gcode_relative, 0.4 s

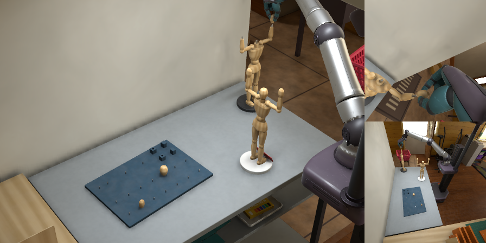R 760 -300 410, 0 -18 -98, 100 1 0, 3, tips 15 34 124, 16 60 125, 7 45 63, -10 43 56, -22 41 51. Base. Camera -703 1328 1517, 62 -49 -61, -62 -79 0

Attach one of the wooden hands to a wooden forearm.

G91 G1 X-0.5 Y0.2 Z-8.3 A-0.2 B-0.2 C0.3 S0.0
